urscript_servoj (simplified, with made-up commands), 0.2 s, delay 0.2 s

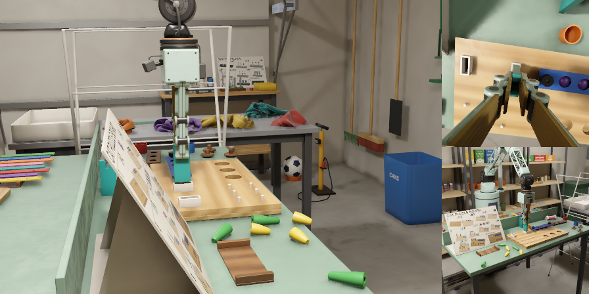R joints 10 52 81 0 47 -10, 923 -163 135, -1 0 -100, 0 100 0, 13. Torso joints 228. Base. Camera 782 -1412 396, 18 96 -20, 98 -19 -2
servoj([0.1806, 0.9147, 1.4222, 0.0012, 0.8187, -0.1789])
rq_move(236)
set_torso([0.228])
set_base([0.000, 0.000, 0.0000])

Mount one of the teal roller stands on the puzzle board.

servoj([0.1776, 0.9306, 1.4328, -0.0083, 0.7845, -0.1660])
rq_move(255)
